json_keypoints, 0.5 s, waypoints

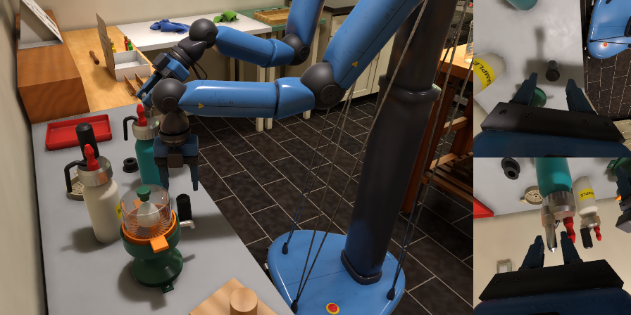R 633 -56 257, 76 23 -61, -28 96 0, 34. L 585 142 115, 0 0 -100, -98 21 0, 58. Base. Camera 635 835 640, -22 -80 -55, -96 27 -1
{"right": {"points": [541.3, -83.1, 329.5, 640.5, -82.0, 256.7, 625.1, -29.8, 256.9]}, "left": {"points": [584.4, 142.3, 234.9, 546.4, 150.7, 114.9, 622.7, 134.2, 115.0]}, "base": [0.0, 0.0, 0.000]}

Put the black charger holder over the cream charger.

{"right": {"points": [482.0, -95.1, 305.7, 595.2, -110.2, 245.7, 567.8, -19.8, 245.5]}, "left": {"points": [584.4, 142.1, 235.0, 546.4, 150.7, 114.9, 622.6, 134.1, 115.0]}, "base": [0.0, -0.1, 0.000]}
